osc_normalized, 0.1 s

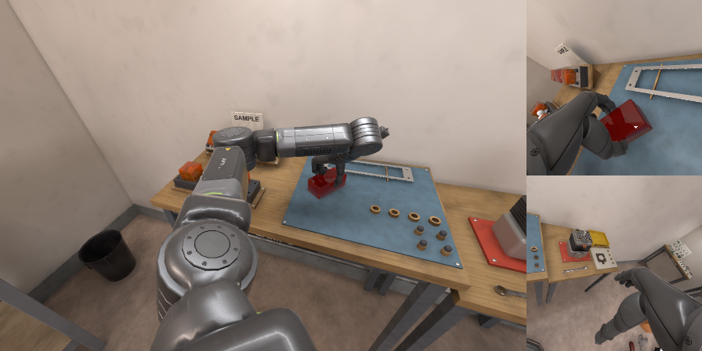R 433 -57 337, 0 0 -100, 100 0 0, 96, tips 15 -12 123, 21 106 124, 4 106 125, -13 107 122, -28 104 102. L 428 530 40, 0 0 -100, 15 -99 0, 56, tips 15 -12 124, 24 -82 125, 6 -83 125, -10 -40 66, -21 -39 59. Base. Head 69 36. Camera 65 84 485, 25 76 -61, 93 -36 -8

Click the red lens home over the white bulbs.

[0.000, 0.000, 0.000, 0.000, 0.000, 0.000, -1.00, 0.000, 0.000, 0.000, 0.000, 0.000, 0.000, 0.000, 0.000, 0.000, 0.000, 0.000, 0.000, 0.000, 0.000, 0.000, 0.000, 0.000, 0.000, 0.000, 0.000, 0.000, 0.17, 0.002, -0.072, -0.009, -0.003, 0.031, -0.003, 0.000, 0.016, -0.006, 0.000, -0.003, -0.006, -0.001, -0.003, -0.007, 0.000, 0.000, 0.000, 0.000, 0.000]
